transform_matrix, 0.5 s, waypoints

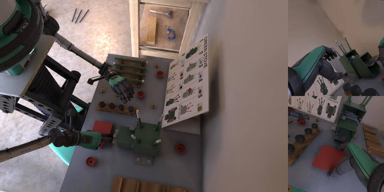R 272 -137 19, 1 38 -93, 100 -3 0, 84, tips 15 0 126, 23 99 126, 6 99 125, -10 43 56, -22 42 51. L 371 15 127, 64 -65 -42, -29 30 -91, 60, tips 15 -9 124, 21 -85 126, 4 -85 125, -12 -85 122, -27 -87 110. Base. Camera 512 -371 883, -7 49 -87, 99 17 2
right matrix: 0.033 0.999 0.012 0.272 0.925 -0.035 0.378 -0.137 0.378 -0.001 -0.926 0.019; gripper: 0.084; thumb: 0.015 0.000 0.126; index: 0.023 0.099 0.126; middle: 0.006 0.099 0.125; ring: -0.010 0.043 0.056; little: -0.022 0.042 0.051
left matrix: -0.714 -0.293 0.636 0.371 -0.700 0.301 -0.647 0.015 -0.002 -0.907 -0.420 0.127; gripper: 0.060; thumb: 0.015 -0.009 0.124; index: 0.021 -0.085 0.126; middle: 0.004 -0.085 0.125; ring: -0.012 -0.085 0.122; little: -0.027 -0.087 0.110
base: 0.000 0.000 0.000

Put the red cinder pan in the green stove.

right matrix: 0.037 0.999 0.007 0.260 0.925 -0.037 0.378 -0.134 0.378 -0.007 -0.926 0.041; gripper: 0.069; thumb: 0.017 0.044 0.123; index: 0.022 0.073 0.128; middle: 0.006 0.075 0.124; ring: -0.010 0.044 0.055; little: -0.021 0.041 0.052
left matrix: -0.714 -0.293 0.636 0.372 -0.700 0.301 -0.648 0.015 -0.002 -0.908 -0.420 0.127; index: 0.021 -0.084 0.125
